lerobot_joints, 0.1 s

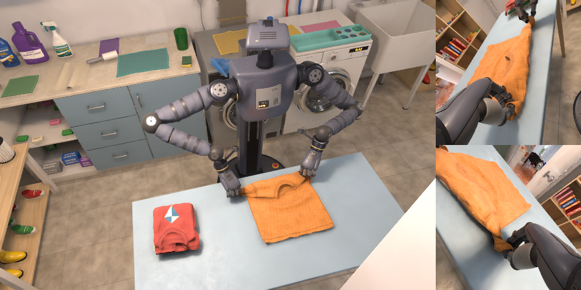R joints 53 81 -88 136 30 -44 54, 382 -256 25, 0 0 -100, 93 37 0, 0, tips 16 48 121, 20 62 126, 3 57 124, -12 54 122, -28 57 109. L joints 22 47 -46 132 42 -68 13, 380 107 27, 0 0 -100, -65 76 0, 0, tips 17 -45 121, 23 -59 126, 4 -56 125, -13 -52 122, -28 -54 109. Torso joints 670. Base. Camera 1121 -456 1237, -65 13 -75, 26 96 -6
{"right_j1.pos": 53.4, "right_j2.pos": 81.5, "right_j3.pos": -87.5, "right_j4.pos": 135.5, "right_j5.pos": 30.0, "right_j6.pos": -44.5, "right_j7.pos": 54.2, "right_grip.pos": 0, "right_thumb_x.pos": 16.2, "right_thumb_y.pos": 47.9, "right_thumb_z.pos": 120.8, "right_index_x.pos": 19.6, "right_index_y.pos": 62.0, "right_index_z.pos": 125.5, "right_middle_x.pos": 3.4, "right_middle_y.pos": 57.1, "right_middle_z.pos": 123.9, "right_ring_x.pos": -12.5, "right_ring_y.pos": 54.3, "right_ring_z.pos": 121.7, "right_little_x.pos": -27.8, "right_little_y.pos": 56.7, "right_little_z.pos": 109.3, "left_j1.pos": 21.7, "left_j2.pos": 47.4, "left_j3.pos": -46.5, "left_j4.pos": 132.4, "left_j5.pos": 41.5, "left_j6.pos": -68.2, "left_j7.pos": 13.2, "left_grip.pos": 0, "left_thumb_x.pos": 17.1, "left_thumb_y.pos": -45.2, "left_thumb_z.pos": 121.4, "left_index_x.pos": 22.8, "left_index_y.pos": -59.5, "left_index_z.pos": 125.7, "left_middle_x.pos": 3.9, "left_middle_y.pos": -56.5, "left_middle_z.pos": 124.7, "left_ring_x.pos": -12.7, "left_ring_y.pos": -51.6, "left_ring_z.pos": 121.8, "left_little_x.pos": -27.7, "left_little_y.pos": -54.1, "left_little_z.pos": 109.4, "t1.pos": 670.4, "forward.pos": 0.0, "left.pos": 0.0, "turn_left.pos": 0.0}

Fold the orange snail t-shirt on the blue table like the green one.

{"right_j1.pos": 53.2, "right_j2.pos": 82.2, "right_j3.pos": -87.6, "right_j4.pos": 135.3, "right_j5.pos": 30.1, "right_j6.pos": -43.6, "right_j7.pos": 53.8, "right_grip.pos": 0, "right_thumb_x.pos": 19.1, "right_thumb_y.pos": 66.0, "right_thumb_z.pos": 111.6, "right_index_x.pos": 19.6, "right_index_y.pos": 43.7, "right_index_z.pos": 118.5, "right_middle_x.pos": 4.1, "right_middle_y.pos": 52.4, "right_middle_z.pos": 121.8, "right_ring_x.pos": -12.5, "right_ring_y.pos": 54.9, "right_ring_z.pos": 121.7, "right_little_x.pos": -27.8, "right_little_y.pos": 56.6, "right_little_z.pos": 109.3, "left_j1.pos": 21.9, "left_j2.pos": 46.8, "left_j3.pos": -46.8, "left_j4.pos": 132.4, "left_j5.pos": 41.1, "left_j6.pos": -68.7, "left_j7.pos": 13.5, "left_grip.pos": 0, "left_thumb_x.pos": 18.4, "left_thumb_y.pos": -65.3, "left_thumb_z.pos": 111.1, "left_index_x.pos": 20.3, "left_index_y.pos": -42.0, "left_index_z.pos": 118.4, "left_middle_x.pos": 4.5, "left_middle_y.pos": -48.7, "left_middle_z.pos": 120.9, "left_ring_x.pos": -12.7, "left_ring_y.pos": -51.5, "left_ring_z.pos": 121.8, "left_little_x.pos": -27.7, "left_little_y.pos": -54.4, "left_little_z.pos": 109.4, "t1.pos": 670.4, "forward.pos": 0.0, "left.pos": 0.0, "turn_left.pos": 0.0}
